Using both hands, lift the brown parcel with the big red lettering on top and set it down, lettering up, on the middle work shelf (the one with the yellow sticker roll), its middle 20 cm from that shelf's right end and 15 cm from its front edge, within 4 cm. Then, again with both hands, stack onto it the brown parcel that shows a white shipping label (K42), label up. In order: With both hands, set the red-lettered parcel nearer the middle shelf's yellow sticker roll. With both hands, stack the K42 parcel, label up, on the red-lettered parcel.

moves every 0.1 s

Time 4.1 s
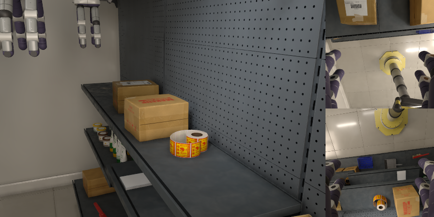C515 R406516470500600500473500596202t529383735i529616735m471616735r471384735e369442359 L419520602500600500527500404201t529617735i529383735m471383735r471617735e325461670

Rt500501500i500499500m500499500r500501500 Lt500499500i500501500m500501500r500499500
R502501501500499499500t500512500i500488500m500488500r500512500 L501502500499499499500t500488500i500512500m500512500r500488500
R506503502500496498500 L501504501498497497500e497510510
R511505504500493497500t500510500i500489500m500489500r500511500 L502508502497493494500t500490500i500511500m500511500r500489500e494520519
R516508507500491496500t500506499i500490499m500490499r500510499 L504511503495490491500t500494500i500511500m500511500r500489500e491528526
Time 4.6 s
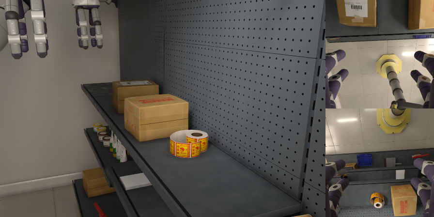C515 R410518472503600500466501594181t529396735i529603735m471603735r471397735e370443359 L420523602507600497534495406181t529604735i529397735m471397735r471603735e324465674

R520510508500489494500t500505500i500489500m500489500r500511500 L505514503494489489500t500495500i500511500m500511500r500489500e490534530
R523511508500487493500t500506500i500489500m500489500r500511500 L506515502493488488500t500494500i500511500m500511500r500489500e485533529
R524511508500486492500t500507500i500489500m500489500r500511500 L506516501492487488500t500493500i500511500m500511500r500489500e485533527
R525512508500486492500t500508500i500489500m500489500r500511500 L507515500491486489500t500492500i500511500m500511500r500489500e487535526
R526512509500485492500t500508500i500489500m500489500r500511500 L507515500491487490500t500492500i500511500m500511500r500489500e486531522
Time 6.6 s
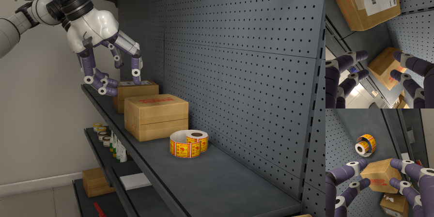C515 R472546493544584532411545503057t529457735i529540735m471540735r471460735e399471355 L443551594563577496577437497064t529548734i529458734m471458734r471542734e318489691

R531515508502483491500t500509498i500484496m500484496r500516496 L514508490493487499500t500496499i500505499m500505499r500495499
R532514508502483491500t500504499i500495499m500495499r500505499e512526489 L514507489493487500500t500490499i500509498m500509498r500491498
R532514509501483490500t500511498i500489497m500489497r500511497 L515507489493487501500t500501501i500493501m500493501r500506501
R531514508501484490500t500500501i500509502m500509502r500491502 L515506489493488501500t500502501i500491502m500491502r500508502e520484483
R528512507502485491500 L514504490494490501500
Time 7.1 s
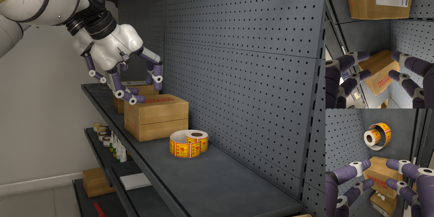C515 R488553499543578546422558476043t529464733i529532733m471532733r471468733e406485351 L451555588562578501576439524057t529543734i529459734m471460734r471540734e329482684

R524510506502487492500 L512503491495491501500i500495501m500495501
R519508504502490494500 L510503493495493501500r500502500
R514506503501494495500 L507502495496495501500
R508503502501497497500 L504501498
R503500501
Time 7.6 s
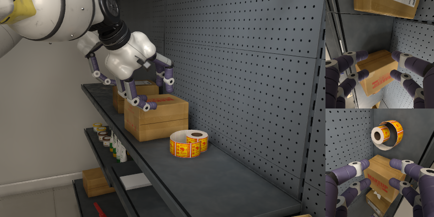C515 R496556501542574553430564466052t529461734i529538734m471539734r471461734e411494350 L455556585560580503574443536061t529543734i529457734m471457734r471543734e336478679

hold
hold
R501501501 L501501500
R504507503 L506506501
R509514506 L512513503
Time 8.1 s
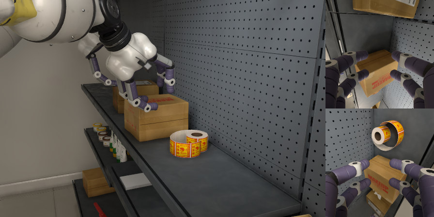C515 R497558502543574553431564467052t529461734i529539734m471539734r471461734e411494350 L457557586561579502574442535061t529543734i529457734m471457734r471543734e336479679

R516524511 L520523505e512507498
R519532515501500499500e512512516 L525531505e516509497
R517538519e514512520 L527537500e522511495
R513539523 L526539495e526511492
R507535525 L524535489e527508488
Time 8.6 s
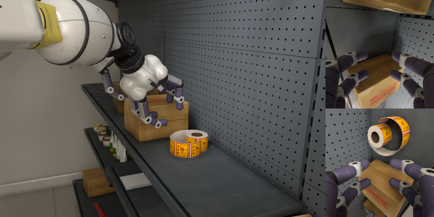C515 R505574510542573553431564467052t529461734i529539734m471539734r471461734e418501360 L469573586560580503574443535061t529543734i529457734m471457734r471543734e347483675

R501528523 L519527486e524506487
R496518521 L513518484e520504489
R496511517 L510511486e515501490
R496507515 L508507487e512500491
R495503511 L506504489e509500493
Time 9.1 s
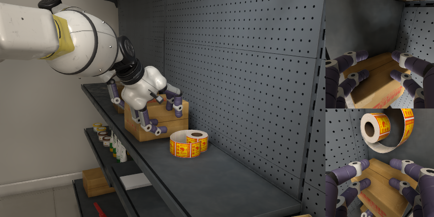C515 R505584520544573553431565467052t529461734i529539734m471538734r471461734e422504369 L476583579560580503574443535061t529543734i529457734m471458734r471544734e358485668

R495500509 L504500491e505500496
Rm500501501 Le503500498
L503500493m500498501
hold
Rm500502501
R494499510 L502499493
R493493509r500501500 L502493493m500497501
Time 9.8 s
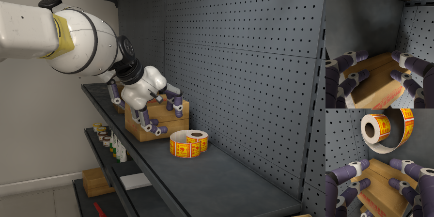C515 R505584520544573552431565467052t529461734i529539734m471537734r471461734e422503369 L477583579560580503574443535061t529543734i529457734m471458734r471544734e359484668

R492486509r500501500 L501485493m500497502r500498501
R491475508m500502501r500500501 L500475492e494490498
R490468508m500501501 L498468491m500499501r500501501e492487498
R491466508 L498466491e491487498
R491468508 L499468491e493489498
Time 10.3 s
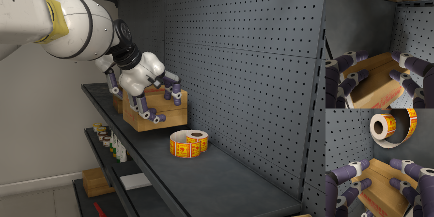C515 R503571519544573551431565467052t529461734i529539734m471540735r471464734e420498368 L475570578560580504574443535061t529543734i529457734m471455735r471541735e355480667

R492475508m500499501r500497501 L500475492r500503500e495492499
R493482509r500496501 L501482492498501499500e497495499
R494490509m500499500 L502490492m500500499r500504500
Rm500499500r500496501 L502495493
Rr500496501
Rm500499500r500496501 Lr500503501
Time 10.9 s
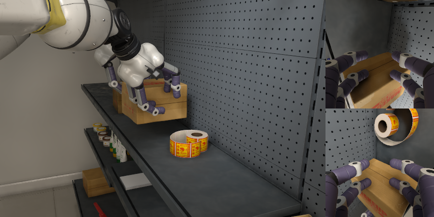C515 R503565519544574551431564467052t529461734i529539734m471539735r471463735e418495368 L475565578560580503574443535061t529543734i529457734m471456734r471543734e353477667

R495497508r500495500 L503496491m500500501
R498497501 L506497484r500504501
R501497491 L509497475
R506498478r500496501 L515497462e522491474
R511498468r500496501 L519497452499502499500e529489464
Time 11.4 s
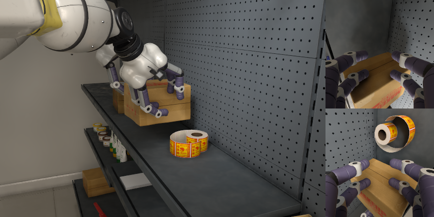C515 R506565510544574551431564467052t529461734i529539734m471538735r471461734e417497363 L478565569560580503574443535061t529543734i529457734m471457735r471543734e358476662

R513498462502500501500m500501500 L522497445e533490459
R514497459 L524497443499502499500r500504501e533492456
R515496457502500500500 L524496441m500499500e532494455
R514497457502501500500 L524497441498503498500e530497457
R515498457m500502500 L525496441e529499456
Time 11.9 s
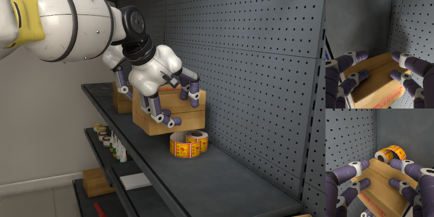C515 R517565483545574550430564469052t529461734i529539734m471538734r471461734e412503346 L490565543559581503575444534061t529543734i529457734m471457735r471544734e375472639

R515498457502501500500r500497501 L524497441498504498500r500503501e527501455
R515498457 L524497441
R515497456501501500500 L525497440498503497500
R515497456m500502501e489509479 L524497440498503497500
R516497457e489510480 L524496440m500499500
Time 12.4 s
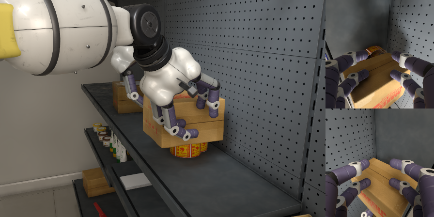C515 R527565456546574550429564471052t529461734i529539734m471538734r471461734e406509332 L502564516559581501576444532061t529543734i529457734m471457734r471543735e388474615

R516498458501500499500e490511482 L523496441
R517499457e491511484 L523497440498502498500m500499500
R517498457e492510486 L523498439
R518498458e494512488 L523498440498502497500
R517507462r500497501e496514490 L521507444
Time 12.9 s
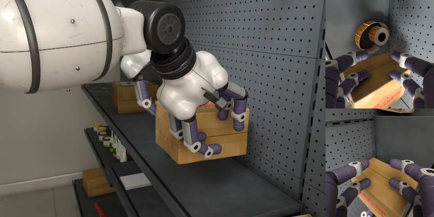C515 R537565431546574549429564471052t529461734i529539734m471538734r471461734e401515323 L513564492558581500577444531061t529543734i529457734m471456734r471543735e398480588

R516518468m500502501e496515491 L520517450
R511528481m500502501 L516528463r500505501
R506533495m500502501 L511532477
R501527506501499499500m500503501 L506526488
R498519511m500503501 L503519492
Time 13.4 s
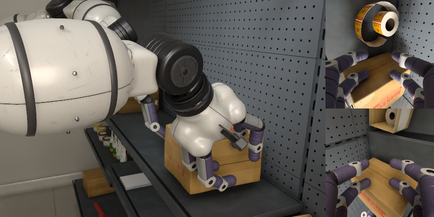C515 R544580418547573550429564472052t529461734i529539734m471538734r471461735e401524320 L520579479560580500576443531061t529543734i529457734m471456734r471543735e403490574

R498514511m500503501 L502513493m500500501
R497511511m500503501 L501510493
R496505511m500503501 L501505493
hold
Rm500503501 Lm500498501
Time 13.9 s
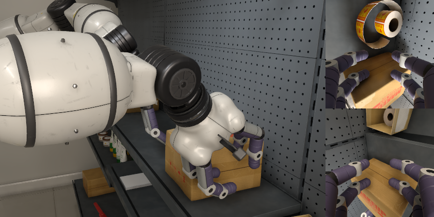C515 R544584418548573549429565472052t529461734i529539734m471538734r471461735e401526320 L520583479560580499576443530061t529543734i529457734m471458734r471545735e404492575

Rm500504502
R497501509m500501501r500500501 Lt500496500i500505500m500503500r500497500
R500501503t500503499i500496499m500496499r500505499 L499500500m500504500r500495500
R502499497t500501500i500499500m500501500r500502500 L495498506t500496500e497492508
R498489492 L491488505t500498500i500502500r500494499
R491476489 L487474500t500498500i500503499m500503499
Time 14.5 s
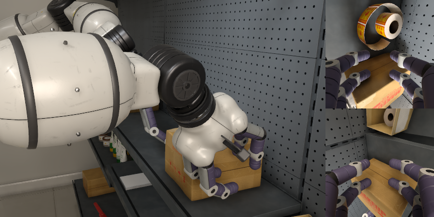C515 R544582417546573550429565471049t529463734i529537734m471537734r471463735e401526320 L518582480561579498576442531051t529539734i529461734m471462734r471540735e403489578

R485463488e486483489 L481461496t500495499i500508498m500508498r500493498
R482457489 L477454499t500499500i500502500m500502500r500498500
R479455494 L474455509t500501501i500498501m500498501r500500501
R476457503 L473461522
R475463517 L474472536e481475538
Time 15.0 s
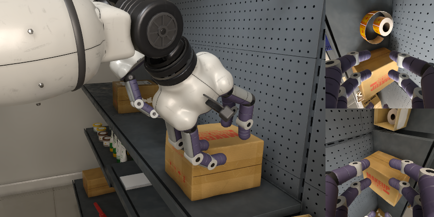C515 R536563412547572550430565472049t529462734i529537734m471538735r471462735e393518314 L507562482562579498575442531047t529537735i529464734m471464734r471537734e395475586

R475473531 L477483546500501501500e481480546
R478486541500500501500 L480493551500501500500e483487551
R481494547501499501500 L482498553e484493552
R482498549 L483500554500500501500e482495552
R482500549501499500500 L482500555501501501500e480497552
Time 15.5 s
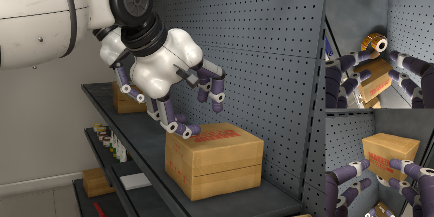C515 R523553434547572551429565472049t529462734i529537734m471538735r471462735e394511317 L495555509564577496574440530050t529538735i529462734m471462735r471538735e385468613

R482500550 L482500555501501501500e478499551
R482502549502499500500 L482500554500500501500e476501550
R482501549 L483500555500500500500e474504551
R482500548 L483500555500501500500e472506550
R483500549501499500500 L482500554501501500500e471507549
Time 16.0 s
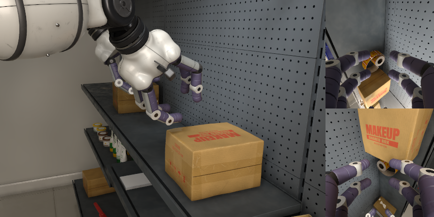C515 R513553460548571552430567474049t529462734i529537734m471538735r471462735e399505325 L486555537565576494574439528050t529538735i529462734m471462735r471538735e371469641

R483501548 L482500554501501500500e469510548
R483501547502499500500 L483500553500500500500e467512546
R482501548 L482500554500500500500e465515546
R482500549 L482500554500501500500e463517545
R483500549501499499500 L482501554500501499500e461519543
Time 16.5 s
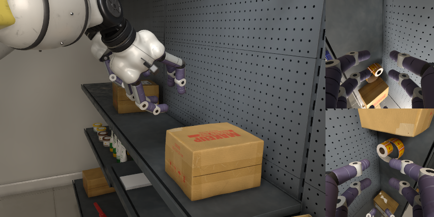C515 R504553486548570554430567475049t529462734i529537734m471538735r471462735e406499338 L476555566567574493573437527050t529538735i529462734m471462735r471538735e352477668

R483502548 L483501553e461522541
R483501547502499500500 L482501552501500499500e460525539
R482500549502499500500 L483500553501501499500e458527537
R482500548 L483500553500501499500e457530534
R482501548501499499500 L482500553e456533532
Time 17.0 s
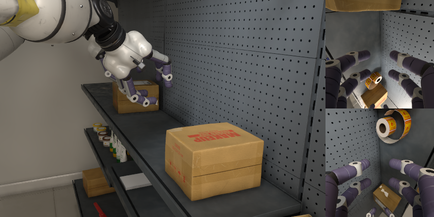C515 R495554510548568555431568475049t529462734i529537734m471538735r471462735e412493355 L467555591569572491571435525050t529538735i529462734m471462735r471538735e329492689

R483501549 L482500554500500499500e456536529
R483500548502500500500 L483500552500501499500e457537525
R483500548502500500500 L483500552500501499500e457538522
R482501548 L483501553500500499500e459541519
R483500548501499499500 L483500552500500499500e461542516
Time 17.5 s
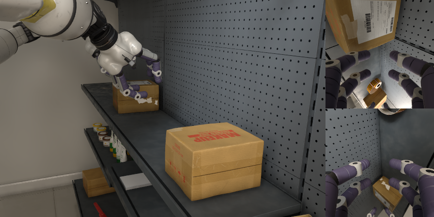C515 R485554539548567557431569477049t529462734i529537734m471538735r471462735e417488376 L457555622571570488570433524050t529538735i529462734m471462735r471538735e305514703

R483501547502499499500 L483500552500500499500e463545513
R483501548 L483500553500500498500e463547510
R482501548 L483502553500500499500
R483501547501500499500e501496543 L483500553500500499500
R482500548e499496543 L483499553500500499500
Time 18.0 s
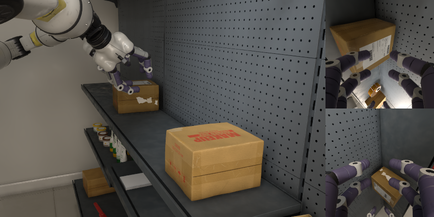C515 R477555562548566558432569477049t529462734i529537734m471538735r471462735e419486400 L448555647572568487569431523050t529538735i529462734m471462735r471538735e285537707

R482500548502500499500e498497543 L483500552500500499500
R483501548e498500542 L483500552501500499500
R484500547502499499500e497501542 L483499551501500499500
R485500541 L485500545500500499500
R488500533 L489500537
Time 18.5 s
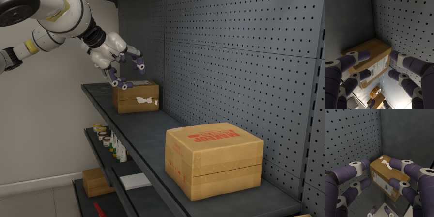C515 R467555589548565559432570478049t529462734i529537734m471538735r471462735e418485423 L438554677573566484568430521050t529538735i529462734m471462735r471538735e273552706

R492500524 L492500526
R494500516 L494500518
R497500507 L498500508501499500500
R500500501501500499500 L500500502
hold
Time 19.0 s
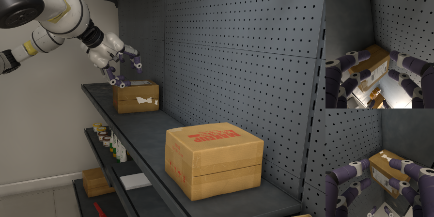C515 R464555597549564559433571479049t529462734i529537734m471538735r471462735e416486430 L436555686574566485568429521050t529538735i529462734m471462735r471538735e270555706

hold
R504508500 L504507499
R509517501 L509517497501499500500
R515530503501499501500e507516504 L516529497e502503500
R518537506 L520537498
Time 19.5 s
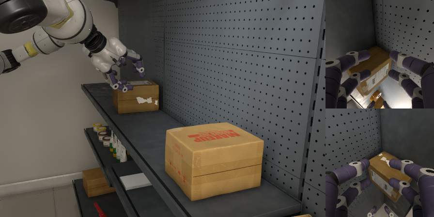C515 R467562597548564560432571479049t529462734i529537734m471538735r471462735e418490431 L439561685574566486568430521050t529538735i529462734m471462735r471538735e271555706

R518543512 L523543497
R516543518 L524544494
R511537524 L522537488
R506527526e498519529 L519527483
R501518524 L514518481
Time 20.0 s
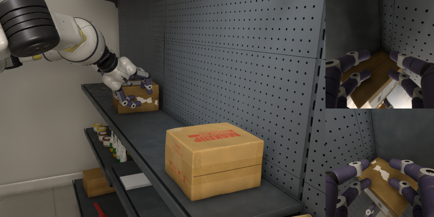C515 R475582607547565560432570478049t529462734i529537734m471538735r471462735e421504442 L451581680573567486568430521050t529538735i529462735m471462735r471538735e275550707

R498510520 L510511483
R497505516 L507506485
R497502514 L505502487
R495500511 L503500489
R494501510501499500500r500499500
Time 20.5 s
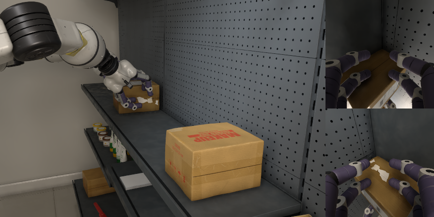C515 R475585613549564559432571479049t529462734i529537734m471538734r471463734e419507449 L454584676574566488567429522050t529538735i529462735m471463734r471538735e278548707

hold
hold
R493494509 L502493491
R492486508 L501486491m500498501
R491475507m500501501 L499475490
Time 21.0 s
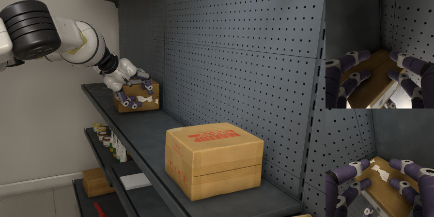C515 R475582613549565559433571478049t529462734i529537734m471539734r471463734e419506448 L454581675574567488567429522050t529538735i529462735m471461735r471536734e278547707

R490468507e494484501 L498469490
R490466507m500500501e493482501 L498467490r500502500
R491469507m500499501r500497501 L499469491m500501500r500503500
R492476508 L500477491
R493483508r500496502 L501484491
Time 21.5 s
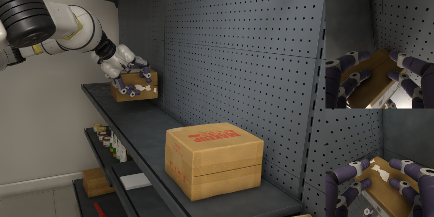C515 R473568612549565559433570478049t529462734i529537734m471539735r471464734e417498447 L452567675573567488568429521050t529538735i529462735m471461735r471537734e279545707

R493491509 L501491492m500501500r500503501
Rm500498500r500495502
R494498509 Lr500504502
hold
Rr500495501 Lm500501501
Rr500494501
hold
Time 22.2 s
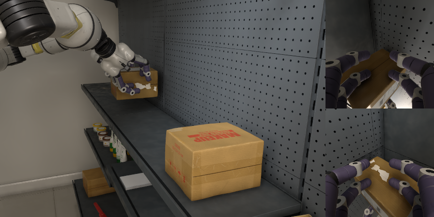C515 R473567612549565559433571478049t529462734i529537734m471538735r471463734e416498447 L452566675574567488567429522050t529538735i529462735m471463735r471538735e280545707

R494497507 L503498490
R496495500 L505495483
R500492490 L508492473
R505488477 L513488459
R509485467m500501500e508491463 L516485449m500499500
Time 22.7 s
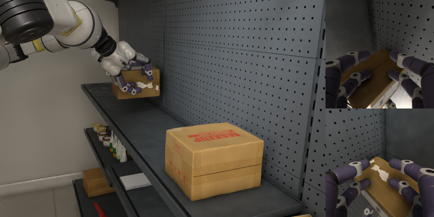C515 R476564602549564559433571478049t529462734i529537734m471537734r471462734e418496439 L455563665574566488567429522050t529538735i529462735m471463735r471538735e283541708

R511483460502498501500e508490456 L518483443
R512482457e507493452 L518482440499501499500
R512483456r500496502e506496452 L518483439
R513483456501498501500m500502501e504496453 L518483439499501500500m500499500
R513481456e503498453 L518482439e539459489
